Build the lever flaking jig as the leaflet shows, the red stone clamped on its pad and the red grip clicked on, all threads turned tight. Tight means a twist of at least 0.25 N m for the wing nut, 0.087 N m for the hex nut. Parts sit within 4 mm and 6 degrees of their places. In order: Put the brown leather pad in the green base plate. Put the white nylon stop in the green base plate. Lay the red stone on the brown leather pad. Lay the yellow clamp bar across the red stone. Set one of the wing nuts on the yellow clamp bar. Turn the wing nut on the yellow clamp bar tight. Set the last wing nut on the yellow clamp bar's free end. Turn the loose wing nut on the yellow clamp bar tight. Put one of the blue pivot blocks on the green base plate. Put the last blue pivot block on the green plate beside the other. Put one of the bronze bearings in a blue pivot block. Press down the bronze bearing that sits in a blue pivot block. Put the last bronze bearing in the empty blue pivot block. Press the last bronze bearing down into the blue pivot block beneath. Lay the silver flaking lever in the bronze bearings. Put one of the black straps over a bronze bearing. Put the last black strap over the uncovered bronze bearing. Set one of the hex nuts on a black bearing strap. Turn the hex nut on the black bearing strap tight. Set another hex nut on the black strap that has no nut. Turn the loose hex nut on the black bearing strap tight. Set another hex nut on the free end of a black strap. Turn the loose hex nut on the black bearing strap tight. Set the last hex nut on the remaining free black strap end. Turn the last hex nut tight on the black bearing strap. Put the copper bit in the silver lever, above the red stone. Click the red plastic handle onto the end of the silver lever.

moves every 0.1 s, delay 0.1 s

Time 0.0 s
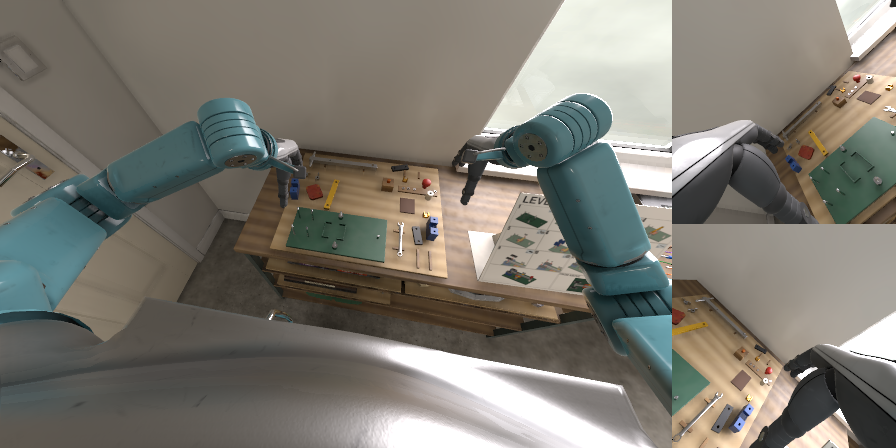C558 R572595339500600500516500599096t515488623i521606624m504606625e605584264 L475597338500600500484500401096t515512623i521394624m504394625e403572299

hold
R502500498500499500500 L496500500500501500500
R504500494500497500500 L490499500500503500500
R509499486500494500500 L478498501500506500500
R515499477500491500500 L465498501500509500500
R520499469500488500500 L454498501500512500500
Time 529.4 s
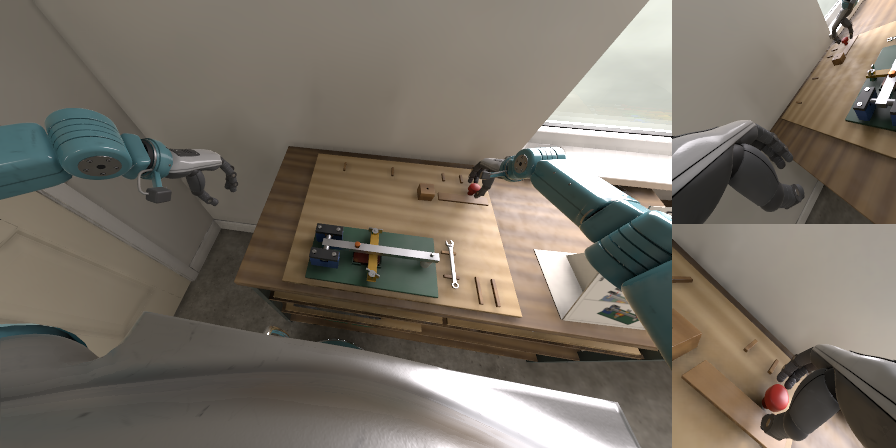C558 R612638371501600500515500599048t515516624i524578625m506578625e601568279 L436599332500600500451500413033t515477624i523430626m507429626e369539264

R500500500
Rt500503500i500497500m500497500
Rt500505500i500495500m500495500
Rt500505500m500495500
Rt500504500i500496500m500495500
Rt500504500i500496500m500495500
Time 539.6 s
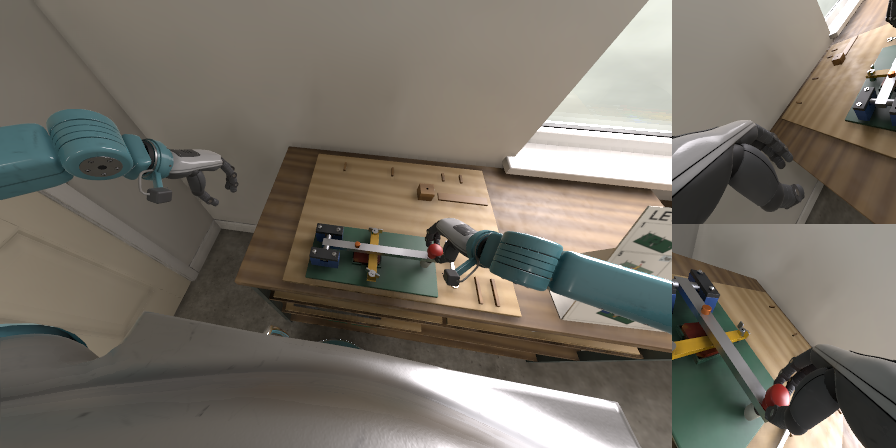C557 R561624309500600503489497599024t515526624i525566625m505564624e627566246 L436600332500600501451501413033t515477624i523430626m507429626e369539265

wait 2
R500509500
R500507499
R500505499
R500503500
R500501499
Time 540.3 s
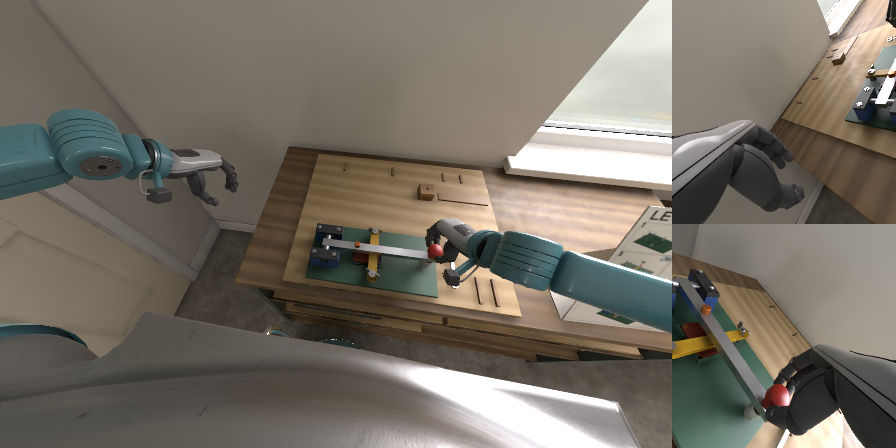C557 R561624309500600502489498599024t515526624i525566625m505564625e627566246 L436600332500600500451500413033t515477624i523430626m507429626e369539265

R500500499
R500500498
R500501497
hold
R499503499
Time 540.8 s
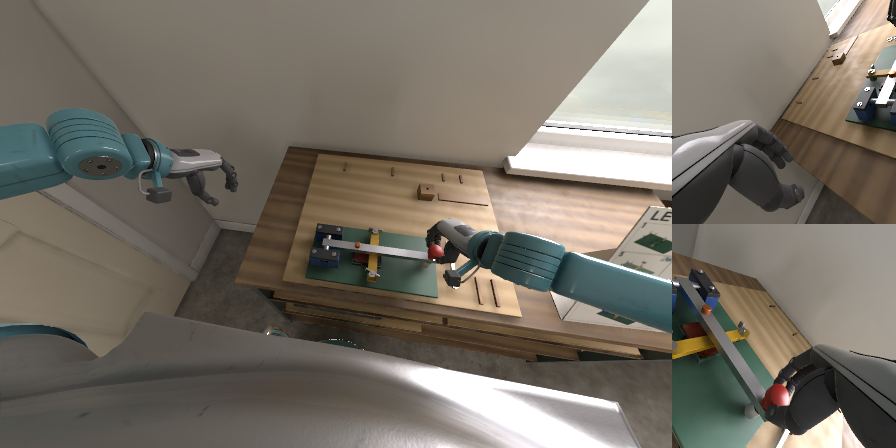C558 R561624308500600502489498599024t516527624i525566625m505564625e627566246 L436599332500600500451500413033t515477624i523430626m507429626e369539264

hold
hold
R500500500
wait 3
Rt502530489i497485495m500485494
Rt501513497i499494499m500494498
Rt500499500i500501500m500501500
hold
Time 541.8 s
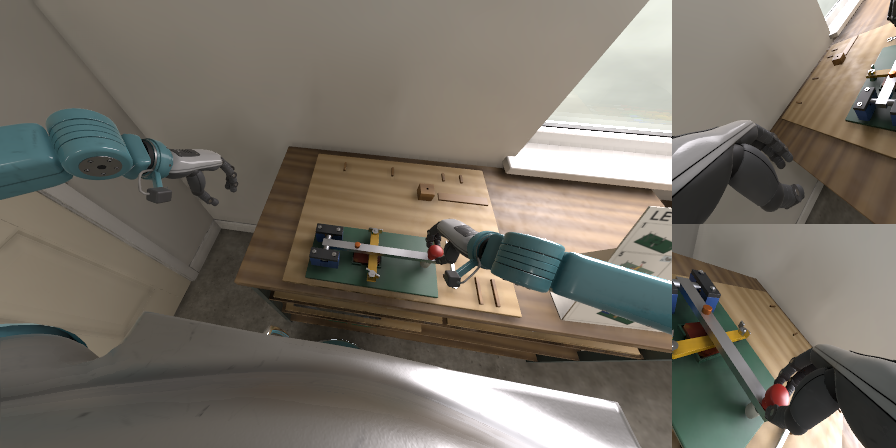C558 R561624308500600502489498599024t516526624i524566625m504564625e627566246 L436599332500600500451500413033t515477624i523430626m507429626e369539265

Rt500499500i500501500m500501500
Rt500498500i500502500m500502500
Rt500496500i500504500m500505500
Rt500491500i500509500m501511500
Rt500494500i500507500m501509500
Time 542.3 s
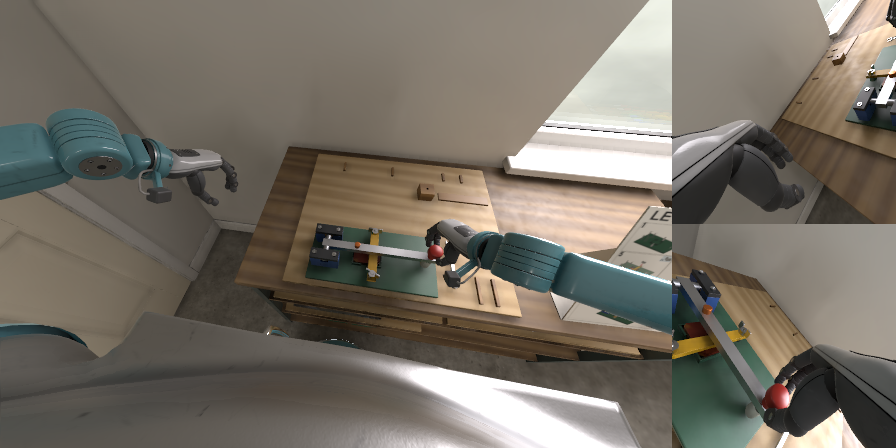C558 R561624308500600502489498599037t516520624i525573625m505572625e627566246 L436599332500600500451500413033t515477624i523430626m507429626e369539265

Ri499504500m501505500
Rm501501500
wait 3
Rt500501500
hold
hold
R500497500
R500491499
R500481499
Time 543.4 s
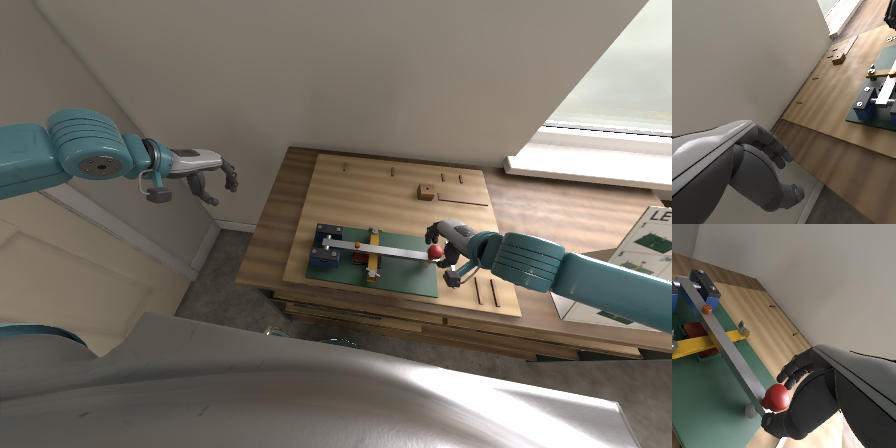C558 R561623308500600502489498599044t516517624i524577625m506577625e627565246 L436600332500600500451500413033t515477624i523430626m507429626e369539264

R500472500
R500473500
R500480500
R500489500
hold
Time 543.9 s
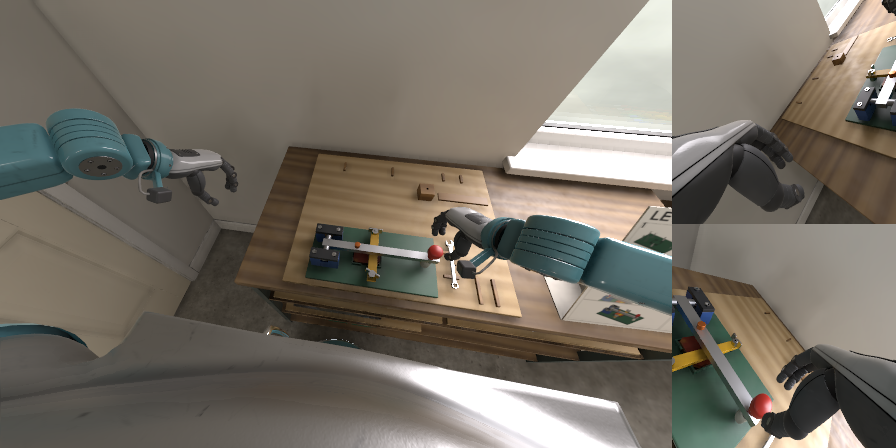C558 R561611308500600502489498599044t516517624i524577625m506577625e628561247 L436600332500600500451500413033t515477624i523430626m507429626e369539265

R500499500
hold
hold
R504499500
R510496500
R518492499499499500500
